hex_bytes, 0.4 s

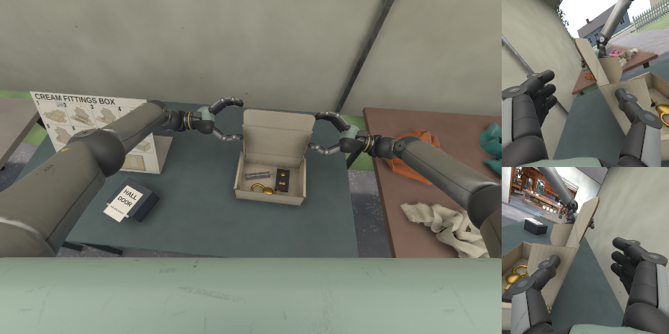R 218 584 470, -97 -8 24, 25 -49 84, 80, tips 0 -49 145, 23 49 147, 0 49 147, -23 49 147. L -43 570 508, 100 -6 -3, 1 56 -83, 94, tips 0 57 145, 23 -54 147, 0 -54 147, -23 -54 147. Base. Head 0 60. Camera 1612, 0 87 50, 100 0 0

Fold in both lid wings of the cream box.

7B17E289EB048068E25C88008008008008008008007F08008007EC8007E47DF8995737EE7EB34E80080B8068007F38018008008018007F3801800800800800800
